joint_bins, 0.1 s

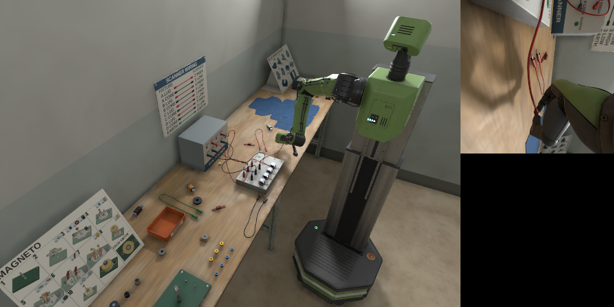R joints -60 47 115 -104 84, -52 -484 45, -81 -18 -55, 26 -96 -8, 1, tips 18 34 106, 18 57 108, 7 43 67, -10 40 59. Torso joints 795. Base. Camera 1285 166 1059, -62 -50 -61, -62 79 -1

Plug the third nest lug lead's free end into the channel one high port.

128 130 130 126 110 0 128 128 128 128 129 129 128 128 127 128 128 127 128 128 128 128
